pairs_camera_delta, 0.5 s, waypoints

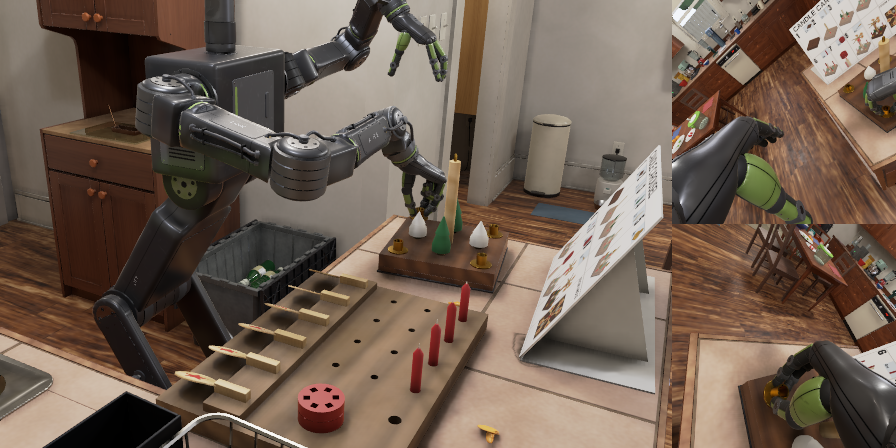R 179 -31 1419, -3 93 38, 90 -14 41, 11, tips 15 32 124, 24 57 125, 6 59 125, -10 43 56, -22 42 51. L 188 -355 1565, -3 93 37, -91 -18 37, 96, tips 15 12 123, 21 -106 124, 4 -106 125, -13 -107 122, -28 -104 102. Base. Camera 563, 3 -93 -37

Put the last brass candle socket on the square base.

R: position x=-2 y=+11 z=+5 rotation rx=+0.0 ry=+0.0 rz=+0.0 grip=-11 thumb thumb_x=+0 thumb_y=+14 thumb_z=-4 index index_x=-1 index_y=-6 index_z=-2 middle middle_x=+0 middle_y=-6 middle_z=-3 ring ring_x=+0 ring_y=+0 ring_z=+0 little little_x=+0 little_y=+0 little_z=+0 | L: position x=+0 y=+0 z=+0 | base forward=+0 left=+0 turn_left=+0.0
